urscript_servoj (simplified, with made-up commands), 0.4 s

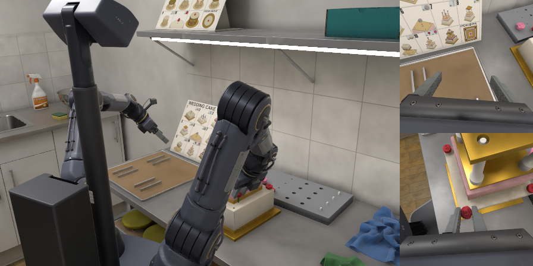R joints -3 7 -8 121 14 38 -77, 405 -174 166, 26 43 -86, 86 -51 0, 22. L joints 10 39 -10 62 27 56 -74, 671 310 205, 49 -42 -77, -65 -76 0, 100. Torso joints 531. Base. Camera -573 -590 749, 82 47 -33, 48 -87 -3
right: servoj([-0.0541, 0.1248, -0.1409, 2.1116, 0.2443, 0.6691, -1.3431])
right: rq_move(205)
left: servoj([0.1779, 0.6855, -0.1819, 1.0762, 0.4732, 0.9697, -1.2878])
left: rq_move(22)
set_torso([0.531])
set_base([0.000, 0.000, 0.0000])

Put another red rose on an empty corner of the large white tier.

right: servoj([-0.0714, 0.1555, -0.1234, 2.1326, 0.2546, 0.6184, -1.3349])
right: rq_move(213)
left: servoj([0.1777, 0.6843, -0.1819, 1.0781, 0.4734, 0.9685, -1.2884])
set_base([0.000, 0.000, 0.0001])
